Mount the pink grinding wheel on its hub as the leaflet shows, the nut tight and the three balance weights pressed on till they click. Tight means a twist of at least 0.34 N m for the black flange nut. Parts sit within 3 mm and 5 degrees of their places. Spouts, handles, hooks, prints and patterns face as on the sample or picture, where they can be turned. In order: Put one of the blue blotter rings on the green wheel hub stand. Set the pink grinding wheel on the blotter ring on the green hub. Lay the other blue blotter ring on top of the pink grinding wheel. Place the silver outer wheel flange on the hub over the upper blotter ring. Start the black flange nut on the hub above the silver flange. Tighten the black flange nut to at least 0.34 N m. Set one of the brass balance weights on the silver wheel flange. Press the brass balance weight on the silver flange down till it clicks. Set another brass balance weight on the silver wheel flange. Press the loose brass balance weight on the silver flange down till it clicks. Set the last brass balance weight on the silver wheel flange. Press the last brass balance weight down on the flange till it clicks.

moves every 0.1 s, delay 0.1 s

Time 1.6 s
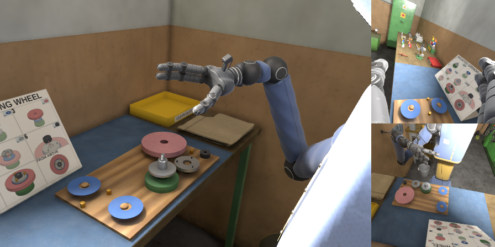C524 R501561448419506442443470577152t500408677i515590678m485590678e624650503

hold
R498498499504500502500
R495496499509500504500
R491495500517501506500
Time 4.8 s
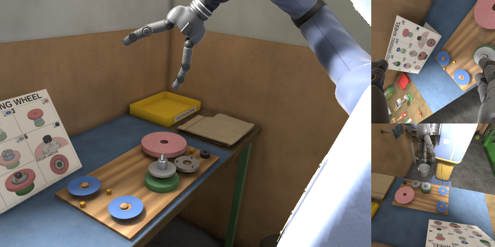C524 R482547466439578512579560513152t500408677i515590678m485590678e608510527

R510494500530470485500e506451477
R511494499529470483500e505452475
R510494499525473484500e508454473
R509495498520478487500e513455471
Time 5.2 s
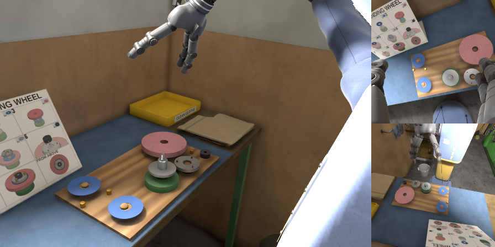C524 R487546467451584524568519571152t500408677i515590678m485590678e611483514

R507496498514484490500e515462474
R505496498509489493500e513471479
R503498499505494496500e509484488
hold
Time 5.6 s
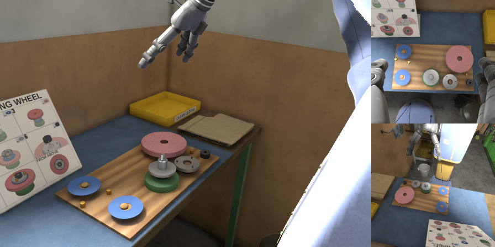C524 R490545467455585529555500584152t500408677i515590678m485590678e615469504

hold
hold
hold
hold
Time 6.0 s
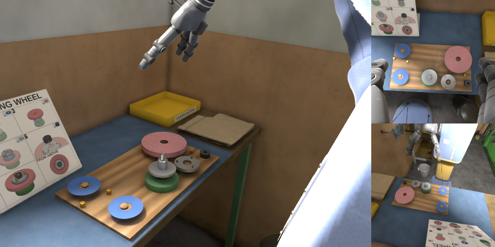C524 R490545467456585529555500584152t500408677i515590678m485590678e615469504

R500498497
R500497496
R500497496
hold
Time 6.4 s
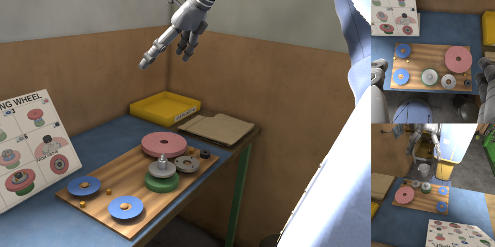C524 R490544467456585529555500584152t500408677i515590678m485590678e615468503

hold
R501499498
hold
R500499497t500507500i500493500m500493500
R498498496499500499500t500512500i500488500m500488500e502496497
R496503492498500497500t500511500i500489500m500489500e500489490
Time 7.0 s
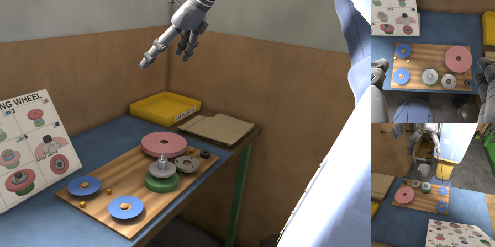C524 R490545466456585529555500584151t500412677i515586679m485586679e615468503

R493514486498500496500t500509499i500490499m500490499e494482484
R490527481497499495500t500507500i500489500m500489500e484485485
R487536477496499494500t500506500i500489500m500489500e471495494
R486543476495499493500t500506500i500495500m500495500e461506501
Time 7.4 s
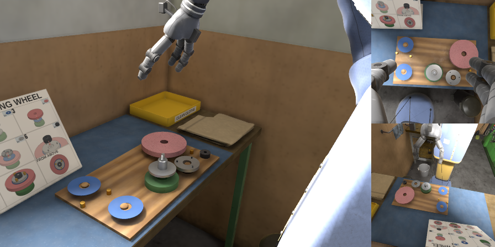C524 R486553460462589525554500584124t500425677i515571678m485571678e611461496

R486547476495499493500t500507500i500496500m500496500e457511504
R487547476496499493500t500499500e456514504
R488546476496499494500t500509501i500488500m500488500e455516504
R488547475496499494500t500503500i500499500m500499500e455519504
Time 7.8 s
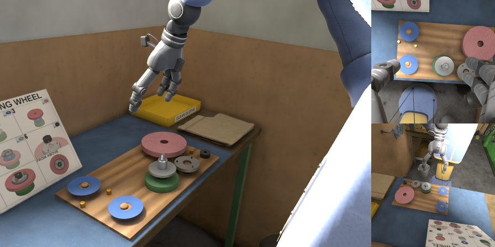C524 R480576449472594519553499585111t500430677i515564678m485564678e586465496

R488547476495499493500t500510500i500494500m500494500e455521503
R487548477495499493500t500499499i500505500m500505500e455524502
R487547478496499494500
R488549477496499494500
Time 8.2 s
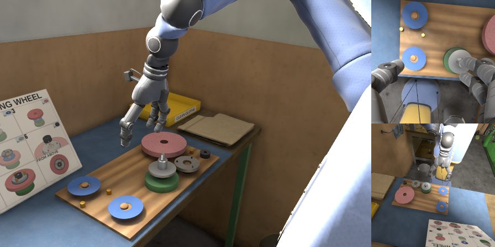C524 R475595441481597513553499585104t500436677i515562678m485562678e571471495

R488548478496499494500
R488547479496500494500t500499500e458531498
R489547480496500493500e460531497
R490544482496499493500e463538502
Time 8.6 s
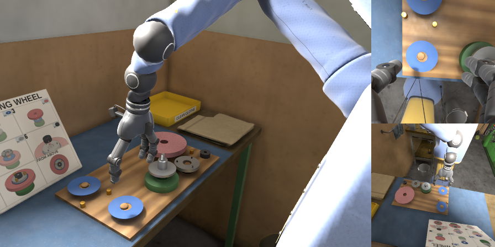C524 R469619431493600506552498586109t500433677i515565678m485565678e546487493

R492538485496499494500e470540505
R494529489497499496500
R498516494498500498500
R499506497499500499500
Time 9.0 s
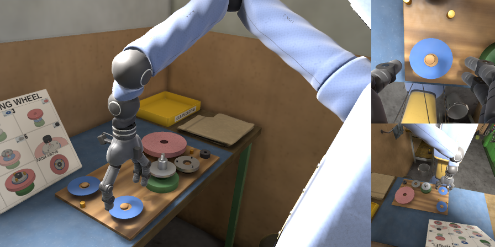C524 R467633426500600501551499586110t500433677i515565678m485565678e536499494

hold
hold
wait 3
R501499500
hold
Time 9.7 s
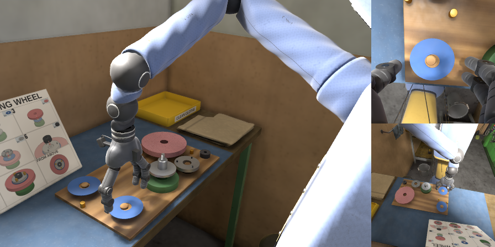C524 R467633426500600501551499586110t500433677i515565678m485565678e536500494

hold
hold
R500506498
R500513498
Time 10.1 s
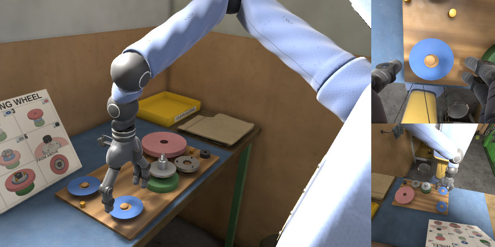C524 R467633426500600501551499586110t500433677i515565678m485565678e536500494

R500517498
R501517498
R501514498
R501509498
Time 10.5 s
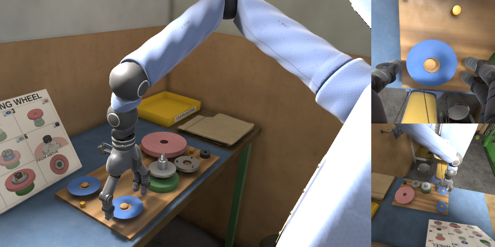C524 R467640426501600501551499586110t500433677i515565678m485565678e533504495

hold
hold
R500499499
hold
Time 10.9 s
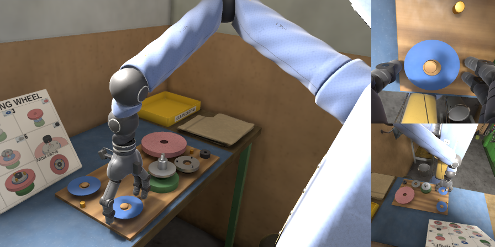C524 R467643426500600501551499586110t500433677i515565678m485565678e532506495

Rt500505500i500497500m500497500
Rt500511500i500489500m500490500
Rt500503500i500498500m500498500
Ri500499500m500499500
Rt500495500i500496500m500496500
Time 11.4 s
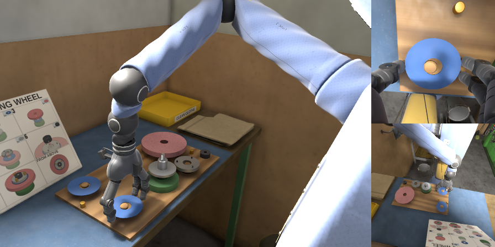C524 R467643426500600501551499586099t500439677i515560678m485560678e532506495

Ri500496500m500496500
Ri500496500m500496500
Rt500505500i500499500m500499500
Rt500507500i500499500m500499500
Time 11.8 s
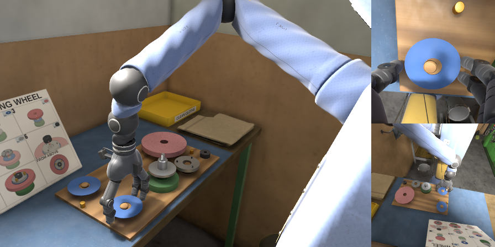C524 R467643426500600501551499586099t500435677i515556678m485557678e532506495

Rt500507500i500498500m500498500
Rt500501500
Rt500502500
hold
Rt500503500i500497500m500498500
hold
Rt500503500
hold
Rt500504500i500497500m500498500
R500496499
R500491499
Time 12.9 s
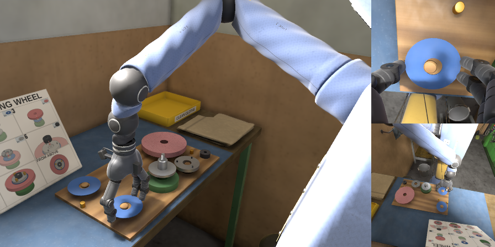C524 R467643426500600501551499586093t500440677i515556678m485555678e532506495

R501480500500497500500
R502469502500494500500e514478499
R506460509500490500500e523471501
R512455518500485499500e533470506
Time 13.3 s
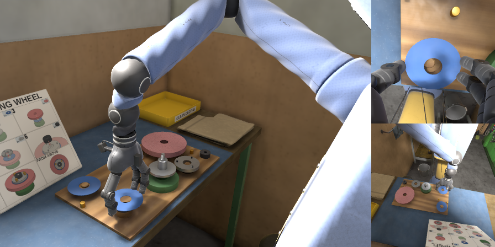C524 R468633427500600501545499589093t500440677i515556678m485555678e539497495

R517458528500483499500e542472513
R521464534500482500500
R524472539500482500500
R527479542500482499500
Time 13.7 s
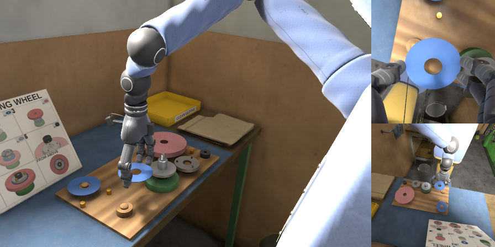C524 R475616441499600501520499598093t500440677i515556678m485555678e559487502

R527488543500482499500e546494518
R526496542500482499500e542498516
R522506534501483499500e530504514
R516513524501484500500e518508512
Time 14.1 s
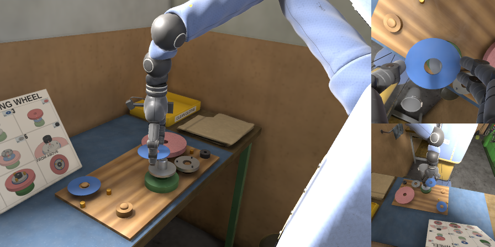C524 R487613460500600500493500600093t500440677i515556678m485555678e577486509

R508512512501489500500
R502508503501494499500
R500503499
R500500498500499500500
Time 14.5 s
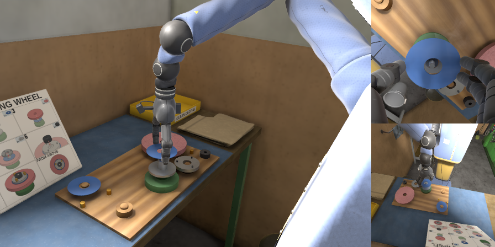C524 R490618465500600501479499598093t500440677i515556678m485555678e578487510

hold
hold
R501504498
R502510498
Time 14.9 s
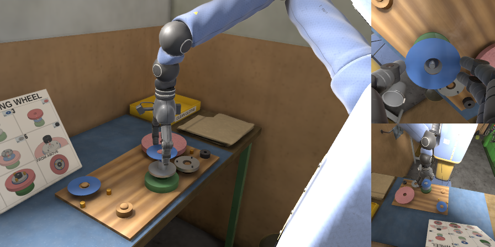C524 R490618465500600501478499598093t500440677i515556678m485555678e578487511

R502515498
R502516498
R502516498501500501500
R501516499
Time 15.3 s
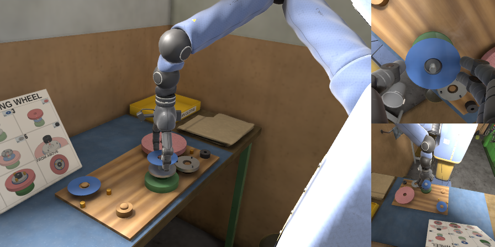C524 R491624465500600501478499598093t500440677i515556678m485555678e576491512

R500514499
R500512499
R500508498
R500505498e499504501
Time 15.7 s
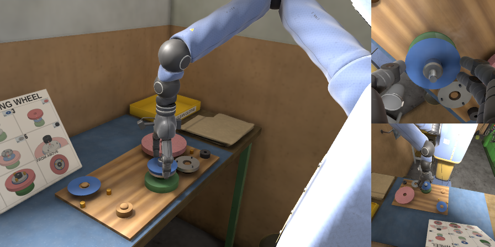C524 R491631465499600502478498598093t500440677i515556678m485555678e574495514

Re500501500
hold
R501499499
hold
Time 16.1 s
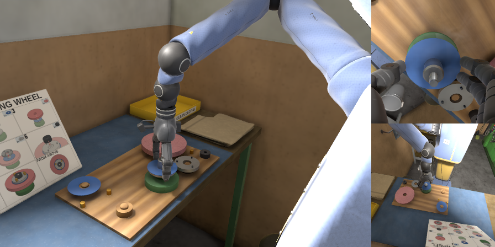C524 R491633465499600502478498598093t500440677i515556678m485555678e574495514

hold
hold
Rt500500501i500501500m500502500
Rt500483500i500514499m500514499
Rt500463494i500541493m500536495
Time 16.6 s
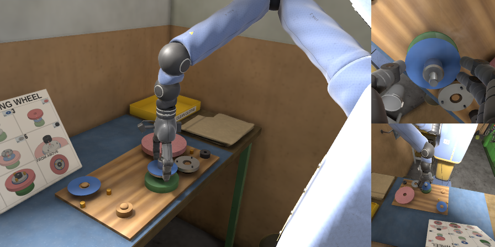C524 R491633465499600502478498598093t500440677i515556678m485555678e574496514

Rt500449484i500551487m500547490
Rt500458482i500541487m500548483
Ri500526487
Rt500490492i500514491m500516490
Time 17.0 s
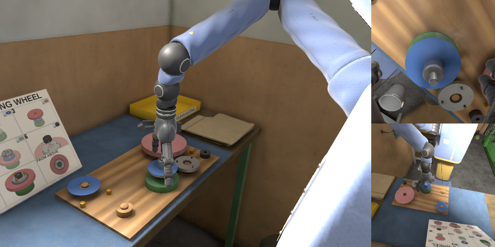C524 R491633465499600502478498598152t500391665i515605668m485603670e574496514

hold
hold
Rt500499498i500501499
R500497498t500507506i500494503m500494503
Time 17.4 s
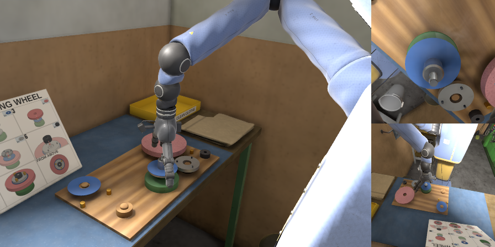C524 R491633465499600502478498598152t500381657i515618661m485618660e574496514

R500494498t500506505
R500487501500502500500i500494503m500494503
R500477505499506502500t500502501i500498501m500498501
R499472517499511504500t500508505i500493504m500494504
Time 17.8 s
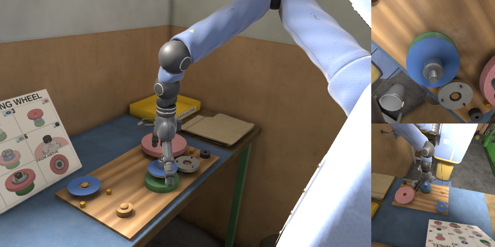C524 R491629465499600501481498598152t500387661i515611664m485612663e578494514

R499473533500517506500t500501500i500499501m500498501
R499481545500522507500t500506504i500494504m500494504e541504512
R498489551500524508500t500511506i500490505m500489505e540509513
R498497552502524508500t500515508i500487506m500487506
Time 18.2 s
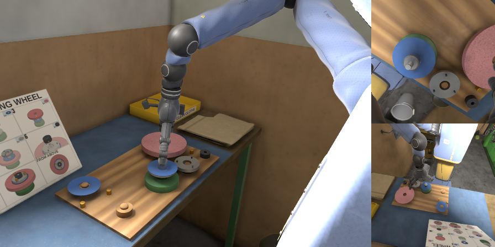C524 R490620478491600502504499600152t500390664i515608666m485608666e591493517

R498502553503524508500t500494497i500503499m500503499
R498506551504524508500t500495498i500503499m500503499
R498509550504525508500t500489494i500510495m500510495
R498512544505524508500e514530514
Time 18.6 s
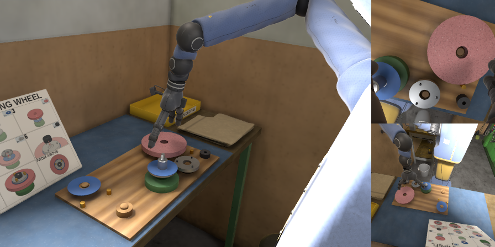C524 R489621502481598509539499592152t500394666i515603669m485604669e603500523

R498515534506522507500t500496498e506531513
R499514521505518505500e499520507
R499510508504512503500
R499505500503506502500
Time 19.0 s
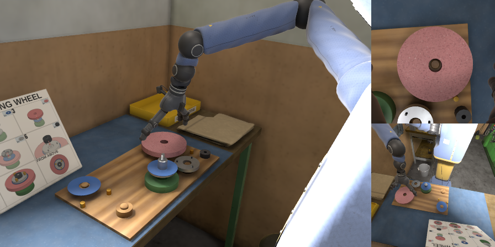C524 R488627519477595521567500574152t500389664i515609666m485609665e607510527

hold
hold
hold
R500505499
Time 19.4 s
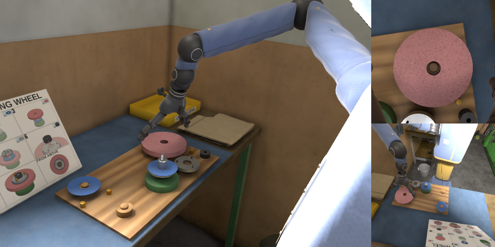C524 R488629519476594524571500571152t500389664i515609666m485609665e605511527

R500513500
R501518500
R501518500
R501517499
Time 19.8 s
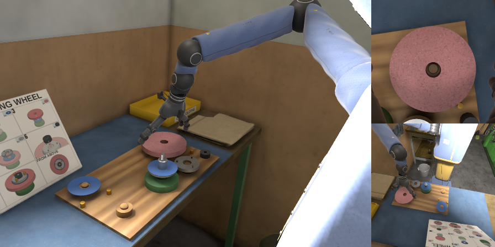C524 R488635520477594524571499571152t500389664i515609666m485609665e604515528

R500515498e500517506
R500512498e500520506
R500507499e501518505
R500503499e503512504
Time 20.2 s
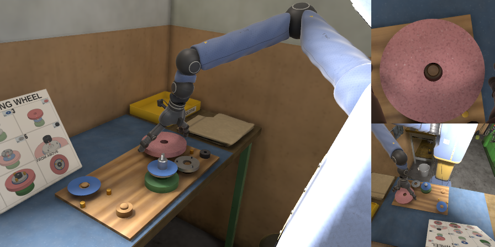C524 R488641520477594524571499571152t500389664i515609666m485609665e603519530

hold
hold
hold
Rt500509507i500492506m500493506
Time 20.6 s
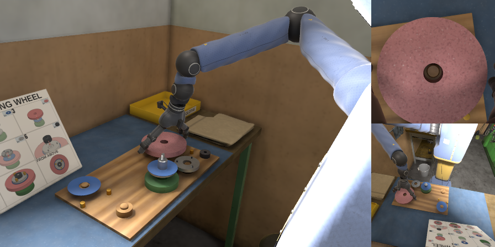C524 R488642520476594524571499571152t500389664i515609666m485609665e604522531

Rt500512509i500489508m500489508
R501498498t500513509i500489509m500488509
Rt500514507i500489507m500487508
Rt500501500i500488506m500500499
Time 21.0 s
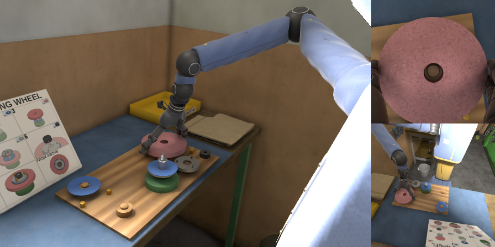C524 R488642520476594524571500571152t500399672i515600673m485601672e604522531

R500499499t500512505i500492503m500489504
Rt500525510i500483506m500480508
Rt500538512i500475508m500472510
hold
R500498499i500475508
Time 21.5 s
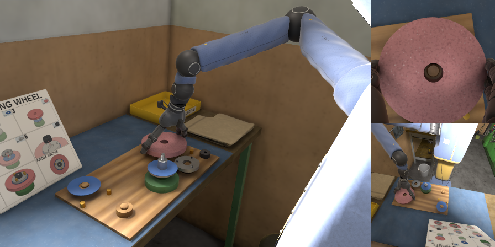C524 R488642520476594524571500571152t500402673i515597674m485599673e604522531

R500497499
R500495499i500474508
R500494498
R500493498
R500492498
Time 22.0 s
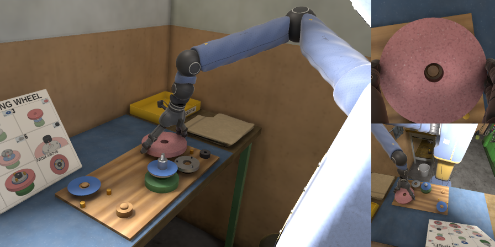C524 R488641520476594524571500571152t500402673i515597674m485599673e604522531

hold
hold
hold
R500499499
R500500499
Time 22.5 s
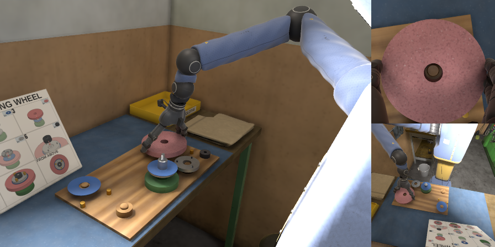C524 R488640520476594524571500571152t500403673i515596675m485599673e604521531

R501502498
R501503498
hold
Rt500533510m500472510
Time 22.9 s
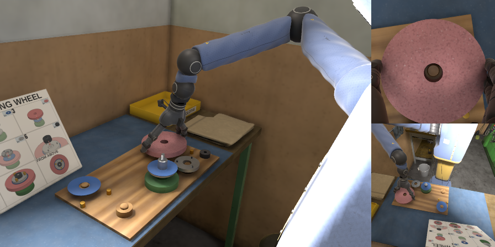C524 R488641520475594524571501571152t500403673i515596675m485599673e605522531

hold
hold
R500499499500500500500
hold
hold
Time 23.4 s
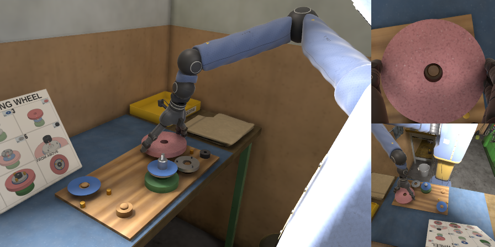C524 R488641520475594523571502571152t500403673i515596675m485598673e606522531

hold
Rt500530509i500478507m500475508
R500500498502500498500t500513506i500491504m500489505
R501502498t500499500i500501500m500501500
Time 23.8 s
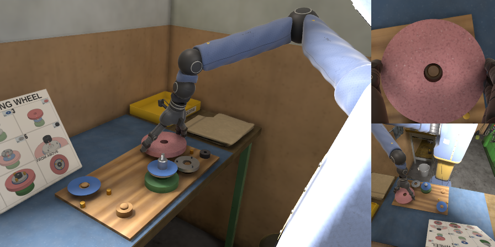C524 R488641520474594523571502571152t500403673i515596675m485598673e606522531

R501503498502500498500t500499499i500502499m500502499
Rt500498499i500503498m500503498
Rt500498498i500504497m500503497
Rt500490492i500510492m500509492
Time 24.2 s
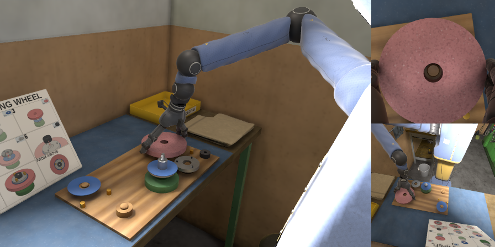C524 R488642520476594524571500571152t500398671i515599673m485602671e604522531

Rt500488490i500511492m500511492
Rt500492494i500508495m500506496
Rt500498499
hold
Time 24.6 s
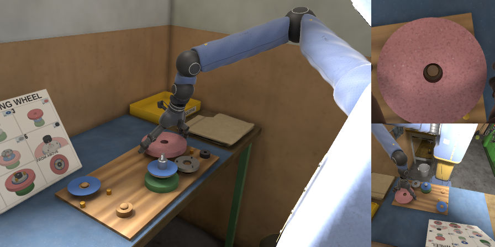C524 R488642520476594525571499571152t500388663i515609666m485611664e604522531

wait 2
R500499499499500499500
R500498498498500498500
R500498498496500496500
R500498499493500493500
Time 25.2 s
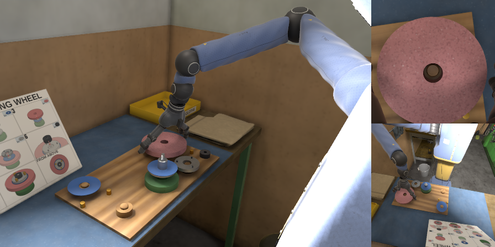C524 R488642520478595523571499571152t500389664i515610666m485610665e603522531

R500498499491500491500
R500498499491500490500
R500498499491500490500
R500498499491500491500
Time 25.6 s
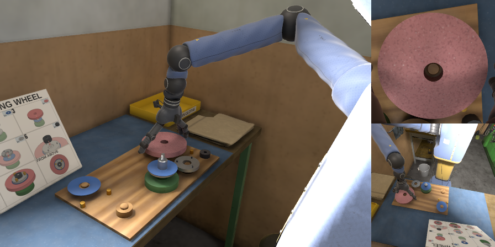C524 R489642519491599510570499571152t500389664i515610666m485610665e596521530

R500498499493500493500
R500498499496500496500
R500498498498501497500
hold
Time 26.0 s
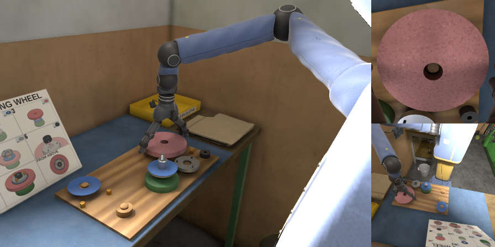C524 R489642519499600501570500571152t500389664i515610666m485610665e592521529

R500499499500500500500
hold
Rt500503502i500496502m500498501
Rt500512508i500488508m500490507
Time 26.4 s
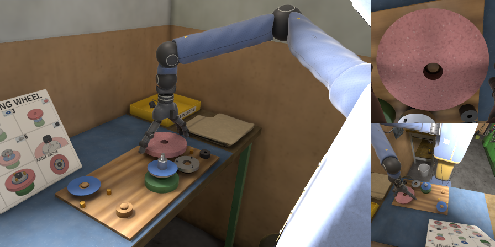C524 R489642519500600500571499571152t500389664i515610666m485610665e591521529

R500500498t500513509i500487509m500488508
R500499498t500512508i500489508m500489508
Ri500488507m500490507
R501496499t500501500i500497501m500502499e498498499
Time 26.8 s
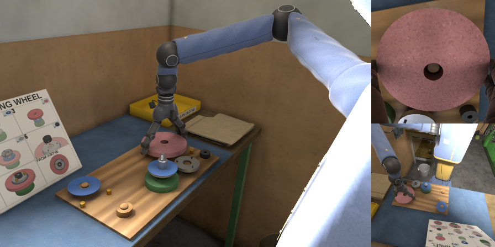C524 R489642519500600501571499571152t500399672i515600673m485600673e591521529

R501496499t500514506i500488505m500493503
R500495499t500528510i500479507m500483505
R500494499t500535512i500472509m500476508
Rt500534511
